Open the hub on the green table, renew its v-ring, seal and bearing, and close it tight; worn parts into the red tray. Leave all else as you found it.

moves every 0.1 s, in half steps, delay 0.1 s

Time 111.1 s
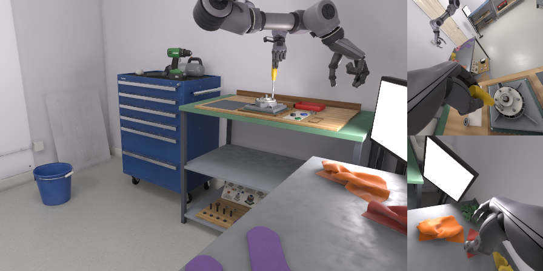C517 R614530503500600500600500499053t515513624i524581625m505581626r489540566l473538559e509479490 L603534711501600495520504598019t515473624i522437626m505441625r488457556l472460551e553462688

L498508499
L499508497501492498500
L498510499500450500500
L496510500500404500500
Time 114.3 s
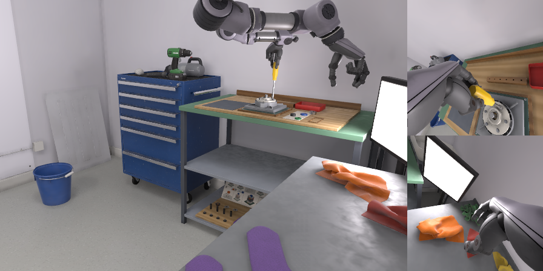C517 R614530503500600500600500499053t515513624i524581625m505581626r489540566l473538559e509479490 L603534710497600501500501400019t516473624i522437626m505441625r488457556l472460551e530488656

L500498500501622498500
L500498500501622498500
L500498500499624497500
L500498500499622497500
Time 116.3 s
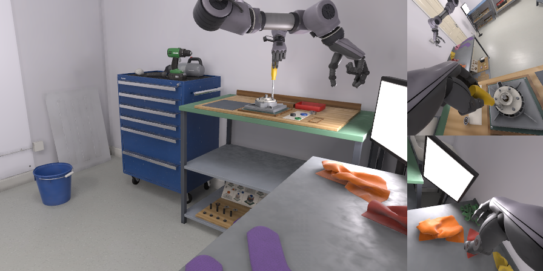C517 R614530503500600500600500499053t515513624i524581625m505581626r489540566l473538559e509479490 L602533710502600497520502598019t516472624i522437626m505441625r488457556l472460551e550465688

L500502500t503463484
L496504498501500498500
L496506498
L496508500500492500500
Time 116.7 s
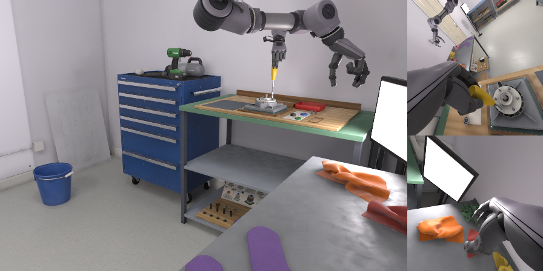C517 R614530503500600500600500499053t515513624i524581625m505581626r489540566l473538559e509479490 L602534710502600498520502598019t514472624i522437626m505440625r488457556l472460551e549465688

L499508502500450500500
L497508501501406498500
L495508498500382500500t507463484
L498508495498380499500
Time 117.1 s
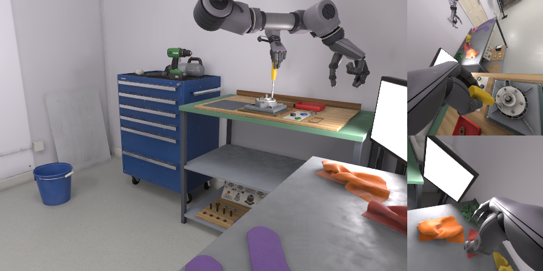C517 R614530503500600500600500499053t515513624i524581625m505581626r489540566l473538559e509479490 L602534711503600500475501597019t513472624i522437626m505440625r488457556l472460551e536470692

L498508495499380497500
L497508497499382497500
L499508497499382497500
L499508497501384498500
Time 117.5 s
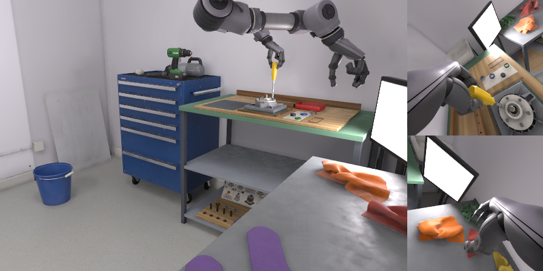C517 R614530503500600500600500499053t515513624i524581625m505581626r489540566l473538559e509479490 L603534711502600502410501544019t513472624i522437626m505440625r488457556l472460551e508475694

L499508497501380498500
L499508497501378498500
L501508498503376499500t508463484
L501506498502374501500
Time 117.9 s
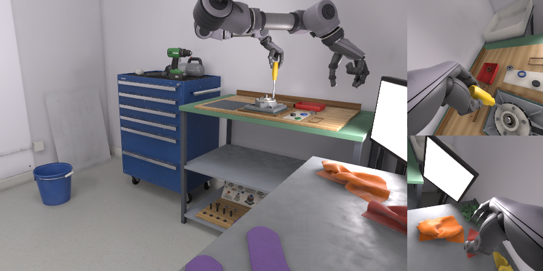C517 R614530503500600500600500499053t515513624i524581625m505581626r489540566l473538559e509480490 L603534711500600502409501459019t513472624i522437626m505440625r488457556l472460551e502485678

L499506497504376502500
L498508499504376502500
L498508499504378502500
L498508499501376503500
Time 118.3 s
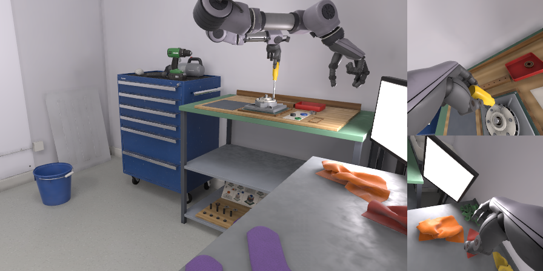C517 R614530503500600500600500499053t515513624i524581625m505581626r489540566l473538559e509480490 L603534711499600502476501403019t515472624i522437626m505441625r488457556l472460551e517490660

L496508498501378503500
L496506498501380503500
L495502498500416504500
L495496498500466504500
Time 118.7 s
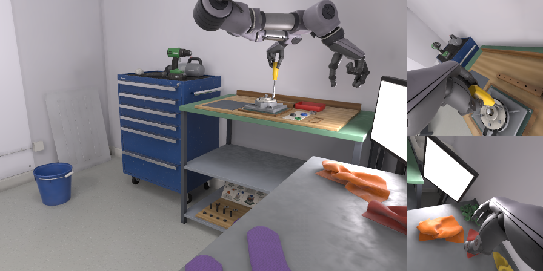C517 R614530503500600500600500499053t515513624i524581625m505581626r489540566l473538559e509480490 L603534711498600500556501417019t515472624i522437626m505441625r488457556l472460551e541483658

L496496498501532503500
L501496498500586500500
L499500497500614500500
L500498500502622501500
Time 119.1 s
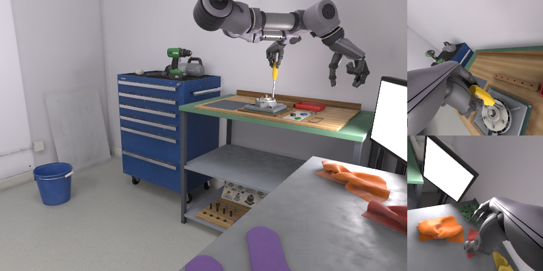C517 R614530503500600500600500499053t515513624i524581625m505581626r489540566l473538559e509480490 L603533711497600501526501404019t516472624i522437626m505441625r488457556l472460551e537485657

L502498501500622500500
L502498501501624498500
L500498500501622498500
L498496499499626497500
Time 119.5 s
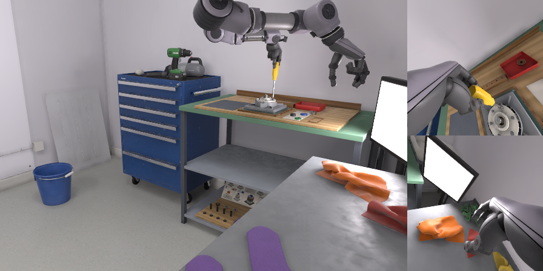C517 R614530503500600500600500499053t515513624i524581625m505581626r489540566l473538559e509479490 L603534710497600504442501419019t516473624i522437626m505441625r488457556l472460551e515490661

L500496500499622497500
L500498500499622497500
L500498500496622498500
L497496501496616498500
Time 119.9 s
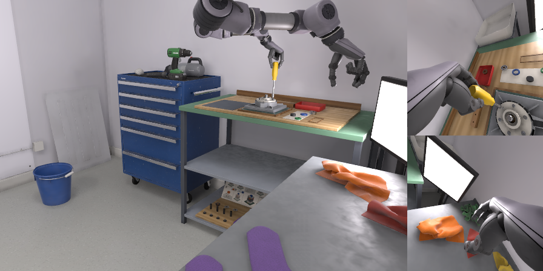C517 R614530503500600500600500499053t515513624i524581625m505581626r489540566l473538559e509479490 L603534710501600504400501495019t516473624i522437626m505441625r488457556l472460551e501484681

L497496501496616498500
L499496502496616498500
L501496503498620499500
L501496503498622499500
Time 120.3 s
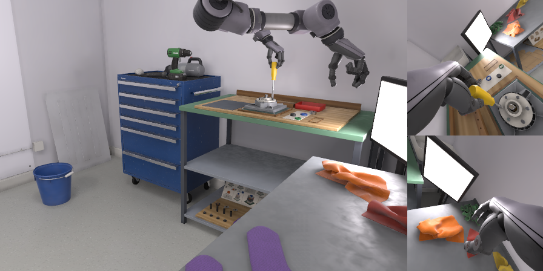C517 R614530503500600500600500499053t515513624i524581625m505581626r489540566l473538559e509479490 L602533711503600502430501571019t516473624i522437626m505441625r488457556l472460551e511474696

L502498501497626501500
L500498500499622502500
L500496496498594504500
L500496496498544504500
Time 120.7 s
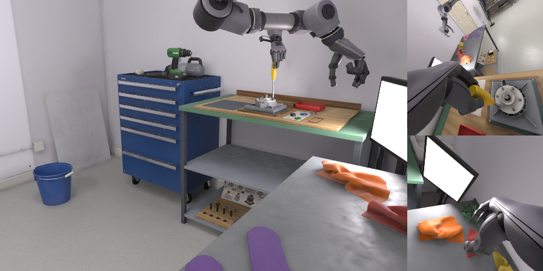C517 R614530503500600500600500499053t515513624i524581625m505581626r489540566l473538559e509480490 L602533711504600498510501600019t516473624i522437626m505441625r488457556l472460551e541468691

Lt504462483m500512494
hold
hold
L500500500
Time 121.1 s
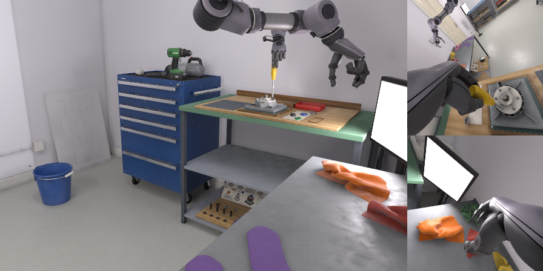C517 R614530503500600500600500499053t515513624i524581625m505581626r489540566l473538559e509480490 L602533710503600497520502598019t515472624i522437626m505441625r488457556l472460551e548465689

L499502502503500499500
L497506501
L497508501501492498500
L500508500500450500500
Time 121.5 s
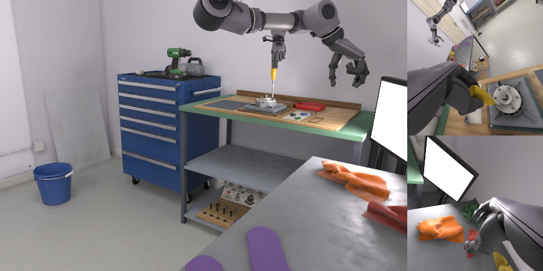C517 R614530503500600500600500499053t515513624i524581625m505581626r489540566l473538559e509479490 L602534711503600499520501598019t515472624i522437626m505441625r488457556l472460551e548466688

L498508499500404500500
L495508498500382500500
L496508494498380499500
L499508493499382497500
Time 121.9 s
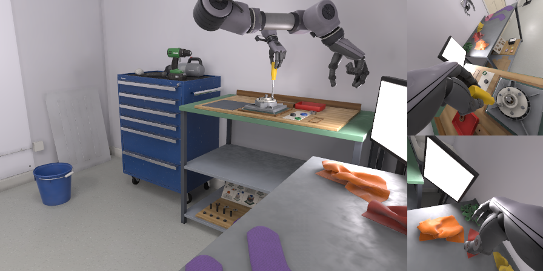C517 R614530503500600500600500499053t515513624i524581625m505581626r489540566l473538559e509479490 L603534711503600502454499589019t515472624i522437626m505441625r488457556l472460551e527472694

L498508495499382497500
L499508497499382497500
L499508497499382497500
L500508496501382498500
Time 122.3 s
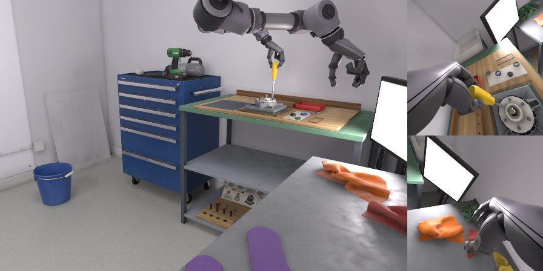C517 R614530503500600500600500499053t515513624i524581625m505581626r489540566l473538559e509479490 L603534711501600503403500523019t514472624i522437626m505441625r488457556l472460551e505477692

L500508496503380499500
L501508498503376499500
L498508499502376501500
L498506499502376501500
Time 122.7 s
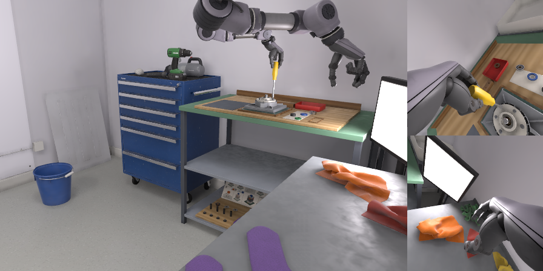C517 R614530503500600500600500499053t515513624i524581625m505581626r489540566l473538559e509480490 L603534711499600503420500440019t514472624i522437626m505441625r488457556l472460551e505487672

L499508497504378502500
L499508497504378502500
L499508497501374503500
L496508498501374503500
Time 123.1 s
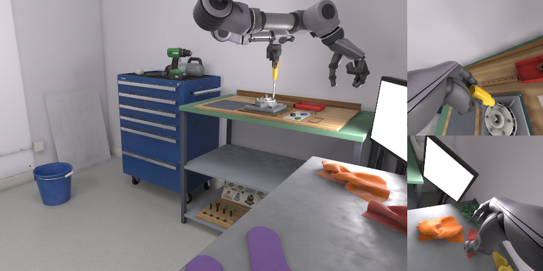C517 R614530503500600500600500499053t515513624i524581625m505581626r489540566l473538559e509480490 L603533711497600501497501400019t514472624i522437626m505441625r488457556l472460551e523489658

L496506498501380503500
L495506498501418503500
L495506498500466504500t507463484
hold
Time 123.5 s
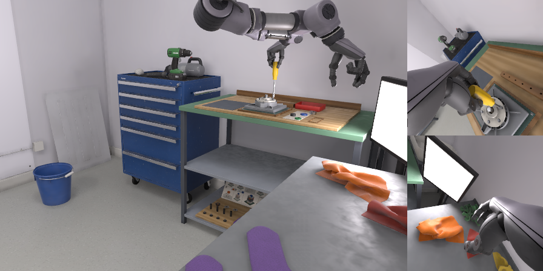C517 R614530503500600500600500499053t515513624i524581625m505581626r489540566l473538559e509480490 L603533711497600499562501421019t514472624i522437626m505440625r488457556l472460551e544481659

hold
L499500497
L499496497500508500500
L500496500500550500500
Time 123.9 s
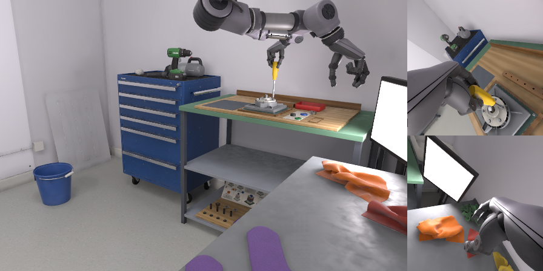C517 R614530503500600500600500499053t515513624i524581625m505581626r489540566l473538559e509480490 L603533711496600498562501422019t515472624i522437626m505441625r488457556l472460551e545481659

L502498501500594500500
L499500497500616500500
L501498498500622500500
L500498500501622498500
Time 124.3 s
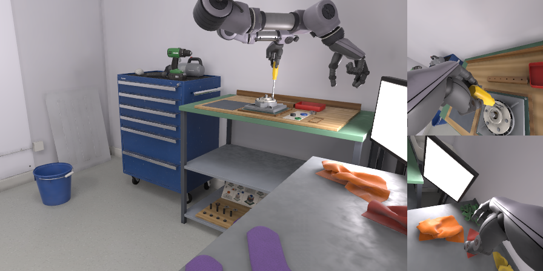C517 R614530503500600500600500499053t515513624i524581625m505581626r489540566l473538559e509479490 L603533710495600501500501400019t515472624i522437626m505441625r488457556l472460551e531487657

L500498500501622498500
L500498500501624498500
L502498501499624497500
L500496500496624498500
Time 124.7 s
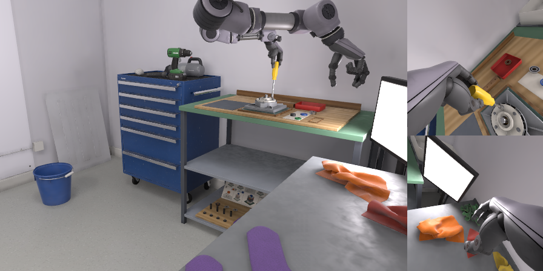C517 R614530503500600500600500499053t515513624i524581625m505581626r489540566l473538559e509479490 L603533710497600504422501437019t515472624i522437626m505441625r488457556l472460551e510489666

L498496499496622498500
L500498500497618497500
L499498502498618499500
L497496501498616499500
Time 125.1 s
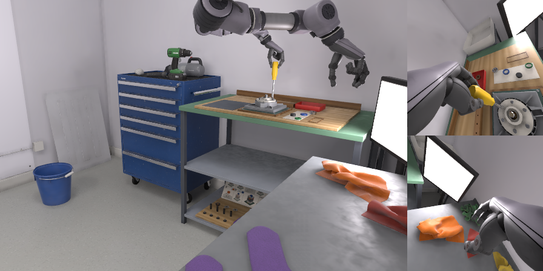C517 R614530503500600500600500499053t515513624i524581625m505581626r489540566l473538559e509479490 L603533710501600505402500520019t515472624i522437626m505441625r488457556l472460551e502480687

L497496501496618498500
L499496502496620500500
L502496501497620501500
L502496501497624501500
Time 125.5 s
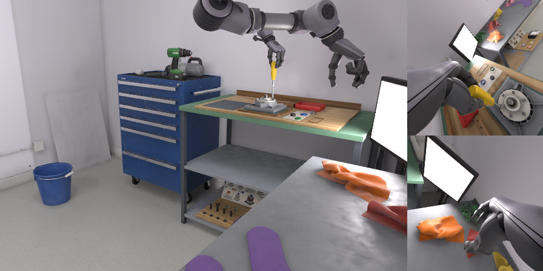C517 R614530503500600500600500499053t515513624i524581625m505581626r489540566l473538559e509480490 L602533711504600502451500587019t515472624i522437626m505441625r488457556l472460551e518473696

L500498500497622501500
L500496496497582503500
L501494494498536504500
hold
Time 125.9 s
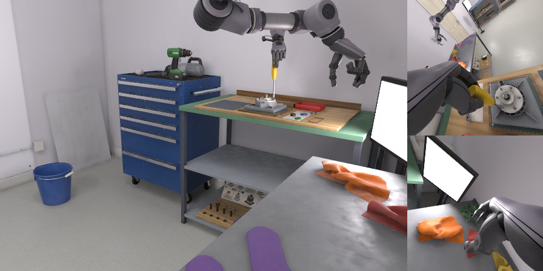C517 R614530503500600500600500499053t515513624i524581625m505581626r489540566l473538559e509480490 L602533711505600498519501598019t515472624i522437626m505441625r488457556l472460551e545467689

hold
hold
L500500500
hold
L500502500
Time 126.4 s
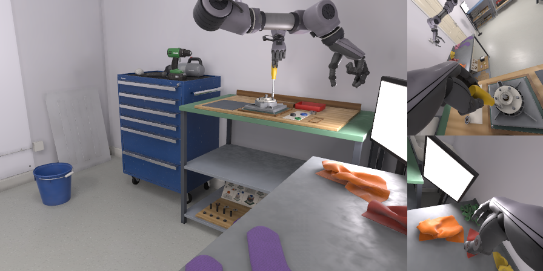C517 R614530503500600500600500499053t515513624i524581625m505581626r489540566l473538559e509479490 L602533710504600498520501598019t515472624i522437626m505441625r488457556l472460551e547466689

hold
L501504498
L501508498501498498500
L500508500501460498500
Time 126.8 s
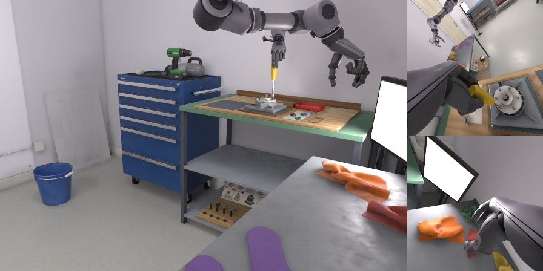C517 R614530503500600500600500499053t515513624i524581625m505581626r489540566l473538559e509479490 L602533710504600498520501598019t515472624i522437626m505441625r488457556l472460551e547466689

L497508501502412501500
L494508499500384500500
L495506496498376499500
L495506496498378499500
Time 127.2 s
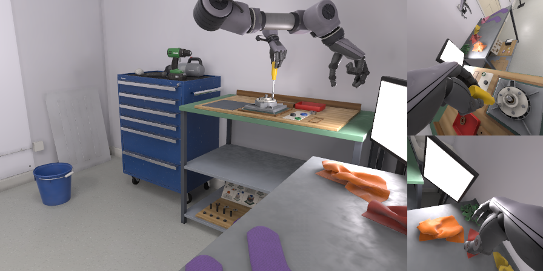C517 R614530503500600500600500499053t515513624i524581625m505581626r489540566l473538559e509479490 L603533711504600502457499591019t515473624i522437626m505441625r488457556l472460551e529472694

L500508496499384497500
L500508496499382497500
L499506497501382498500
L499506497501382498500
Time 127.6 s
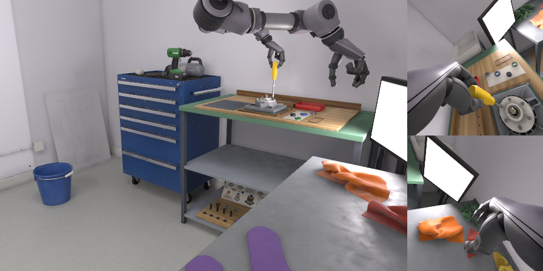C517 R614530503500600500600500499053t515513624i524581625m505581626r489540566l473538559e509479490 L603533711501600504404500528019t515472624i522437626m505441625r488457556l472460551e505477692

L499508497501378498500
L499508497503376499500
L498506499502376501500
L498506499502378501500
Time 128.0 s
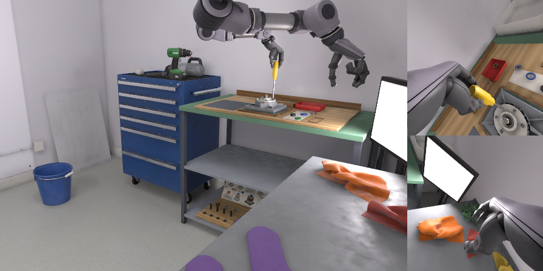C517 R614530503500600500600500499053t515513624i524581625m505581626r489540566l473538559e509480490 L603533711498600503417500444019t515472624i522437626m505441625r488457556l472460551e505487673

L498506499504376502500
L499506497503378503500
L499506497501376503500
L496506498501378503500
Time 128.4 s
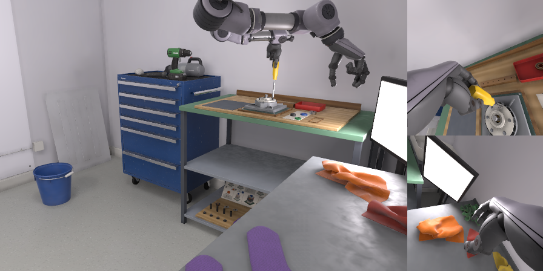C517 R614530503500600500600500499053t515513624i524581625m505581626r489540566l473538559e509480490 L603533711497600500492500400019t515472624i522437626m505441625r488457556l472460551e523489658

L495506498501376503500
L495502498501406503500
L496496498501458503500
L498494499501520503500
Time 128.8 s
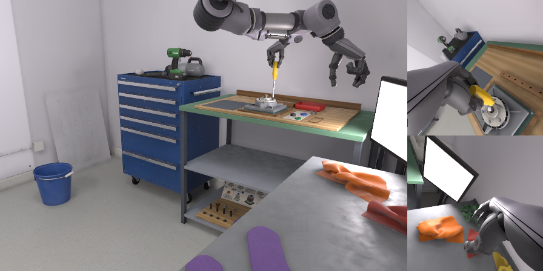C517 R614530503500600500600500499053t515513624i524581625m505581626r489540566l473538559e509480490 L603533711497600498562500421019t516472624i522437626m505441625r488457556l472460551e544482659

L501496498499578502500
L499500497499612502500
L498500499500622500500
L502498501501622498500
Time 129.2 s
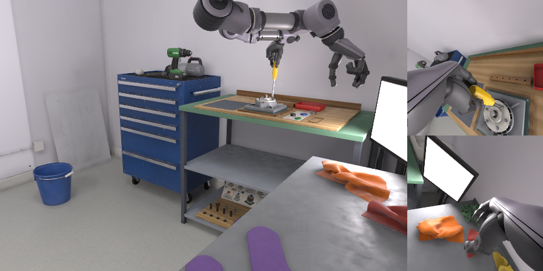C517 R614530503500600500600500499053t515513624i524581625m505581626r489540566l473538559e509479490 L603533710495600500509500400019t516472624i522437626m505441625r488457556l472460551e533487657

L500498500501624498500
L498498499499622497500
L500498500499622497500
L500498500499622497500
